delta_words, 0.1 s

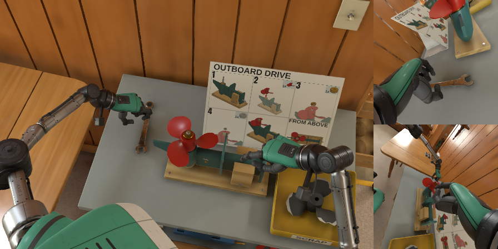R 197 1074 517, -14 99 9, -82 -17 55, 0, tips 32 78 94, 29 109 122, 6 41 64, -10 38 59, -22 37 55. L -172 1351 831, 20 98 -3, -96 19 -21, 15, tips 17 -26 106, 17 -68 108, 6 -43 73, -10 -40 65, -21 -39 58. Base. Camera 1417, 0 86 52, 100 1 0

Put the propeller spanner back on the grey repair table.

R right 0 tipaway 0 open 1t501500500i500500500m500500500r500500500l500500501 L left 16 up 24 near 5 tipnear 2 ccw 9 tipright 1 open 1t500500500i500500500m500499501r500500500l500500501 B500500500
